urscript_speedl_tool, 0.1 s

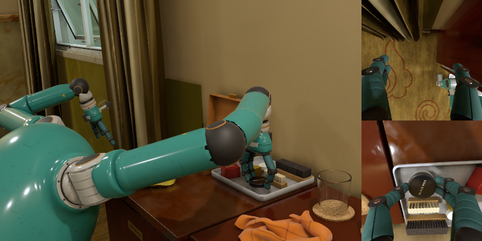R 188 483 1088, 0 100 0, -52 -1 86, 50, tips 0 -34 146, 12 33 147, -12 34 147. L -339 479 1594, 29 94 17, 51 0 -86, 126, tips 0 75 145, 12 -74 147, -12 -74 147. Base. Camera 520, -2 26 97, 100 7 0

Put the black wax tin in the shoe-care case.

speedl(in_tool([0.000, 0.000, -0.015, 0.00, 0.00, 0.00]), a=5) # right
rq_move(184) # right
set_thumb([0.000, 0.000, 0.000]) # right
set_index([0.000, 0.000, 0.000]) # right
set_middle([0.000, 0.000, 0.000]) # right
speedl(in_tool([0.000, 0.000, 0.000, 0.00, 0.00, 0.00]), a=5) # left
rq_move(0) # left
set_thumb([0.000, 0.000, 0.000]) # left
set_index([0.000, 0.000, 0.000]) # left
set_middle([0.000, 0.000, 0.000]) # left
set_base([0.000, 0.000, 0.00])
